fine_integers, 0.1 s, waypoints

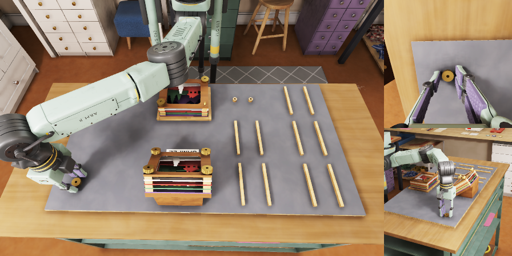R 717 -446 894, 0 0 -100, -97 26 0, 32. Base. Camera 997 -160 1508, -52 10 -85, 22 98 -2
71659,-44582,89404,19129,-24882,-16,3247,0,0,0

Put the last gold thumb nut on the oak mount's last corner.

71645,-44604,89466,19120,-24878,-3,1848,9,-10,1
